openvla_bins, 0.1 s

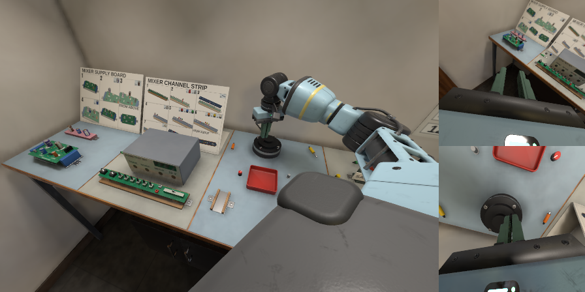R 188 -48 709, 1 76 64, -97 15 -16, 4. L -565 180 207, -29 -24 93, 95 -20 24, 25. Base. Head -40 40. Camera 534, 0 -77 -64

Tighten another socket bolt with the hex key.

137 123 134 128 128 128 1 128 128 128 128 128 128 59 128 128 128 128 128
